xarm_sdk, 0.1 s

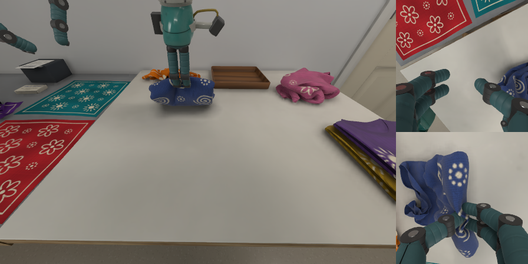R 540 35 909, 20 0 -98, -98 6 -20, 0, tips 0 -5 142, 12 8 145, -12 8 145. L 469 257 1008, 0 -5 -100, 86 -51 3, 33, tips 0 26 146, 12 -24 147, -12 -25 147. Base. Head 0 42. Camera 192 0 1049, 74 0 -67, 0 -100 0
right.set_servo_cartesian([540.5, 35.4, 908.8, -168.3, 0.6, -93.3])
right.set_gripper_position(0)
right.move_thumb(0.0, -4.8, 141.6)
right.move_index(11.5, 7.5, 144.6)
right.move_middle(-11.5, 8.1, 144.9)
left.set_servo_cartesian([469.4, 257.0, 1008.2, 178.5, 2.5, 59.6])
left.set_gripper_position(225)
left.move_thumb(0.0, 25.7, 145.5)
left.move_index(11.5, -24.3, 147.0)
left.move_middle(-11.5, -25.2, 146.6)
base.move(0.0, 0.0, 0.0)
head.move(-0.1, 42.0)

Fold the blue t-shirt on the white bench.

right.set_servo_cartesian([555.3, 35.4, 927.7, -169.3, 0.6, -93.3])
right.move_thumb(0.0, 13.8, 130.6)
right.move_index(11.5, -8.3, 137.2)
right.move_middle(-11.5, -8.9, 136.5)
left.set_servo_cartesian([469.4, 257.1, 1008.2, 178.5, 2.5, 59.6])
left.set_gripper_position(224)
left.move_thumb(0.0, 25.0, 145.5)
left.move_index(11.5, -23.8, 146.9)
left.move_middle(-11.5, -24.6, 146.5)
base.move(0.0, -0.2, 0.0)
head.move(-0.2, 42.0)
